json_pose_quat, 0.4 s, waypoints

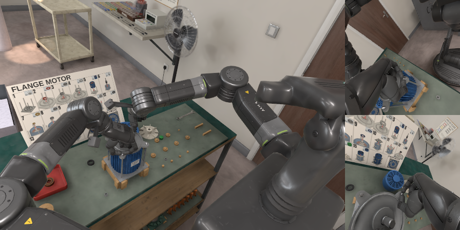R 531 -54 1041, -6 3 -100, 87 -49 -7, 0, tips 17 35 106, 19 56 107, 7 45 62, -10 42 56, -22 42 51. L 436 47 1043, 0 -3 -100, 40 91 -3, 0, tips 18 -36 106, 19 -56 108, 7 -44 63, -10 -43 56, -22 -42 51. Base. Camera -4 337 1664, 52 -59 -62, -64 -75 17
{"right": {"position": [0.531, -0.054, 1.041], "rotation": [0.029, -0.862, -0.505, 0.016], "gripper": 0.000, "thumb": [0.017, 0.035, 0.106], "index": [0.019, 0.056, 0.107], "middle": [0.007, 0.045, 0.062], "ring": [-0.010, 0.042, 0.056], "little": [-0.022, 0.042, 0.051]}, "left": {"position": [0.436, 0.047, 1.043], "rotation": [0.003, 0.206, 0.978, -0.014], "gripper": 0.000, "thumb": [0.018, -0.036, 0.106], "index": [0.019, -0.056, 0.108], "middle": [0.007, -0.044, 0.063], "ring": [-0.010, -0.043, 0.056], "little": [-0.022, -0.042, 0.051]}, "base": [0.000, 0.000, 0.000]}

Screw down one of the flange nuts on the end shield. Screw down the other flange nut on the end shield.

{"right": {"position": [0.529, -0.053, 1.039], "rotation": [0.030, -0.926, -0.376, 0.015], "thumb": [0.018, 0.043, 0.102], "index": [0.020, 0.049, 0.104]}, "left": {"position": [0.433, 0.047, 1.040], "rotation": [-0.004, 0.348, 0.937, -0.003], "gripper": 0.001, "thumb": [0.019, -0.043, 0.103], "index": [0.020, -0.047, 0.103], "little": [-0.021, -0.042, 0.051]}}
